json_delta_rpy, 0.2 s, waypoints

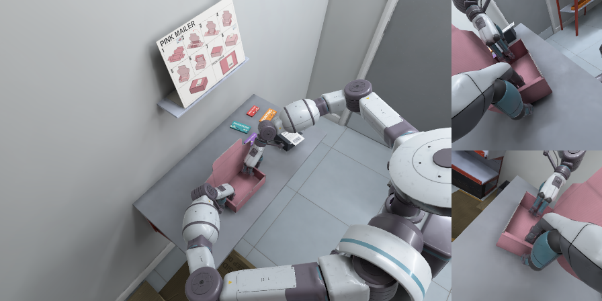R 648 -79 896, 0 -3 -100, 11 99 -3, 17, tips 21 39 152, 30 76 153, 5 77 153. L 646 149 873, 0 3 -100, -1 100 3, 20, tips 21 -37 153, 30 -77 153, 5 -78 154. Base. Camera 167 590 2212, 42 -41 -81, -75 -66 -5

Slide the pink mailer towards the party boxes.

{"right": {"position": {"x": 0.0, "y": 0.0, "z": 0.7}, "grip": 0.18, "thumb": {"thumb_x": 0.1, "thumb_y": -1.9, "thumb_z": 0.5}, "index": {"index_x": 0.0, "index_y": 3.1, "index_z": 1.6}, "middle": {"middle_x": 0.0, "middle_y": 1.2, "middle_z": 0.5}}, "left": {"position": {"x": -0.1, "y": -0.1, "z": -0.1}, "grip": 0.20, "thumb": {"thumb_x": 0.1, "thumb_y": 0.1, "thumb_z": 0.0}, "index": {"index_x": 0.0, "index_y": -4.1, "index_z": 1.4}, "middle": {"middle_x": 0.0, "middle_y": -0.7, "middle_z": 0.2}}}
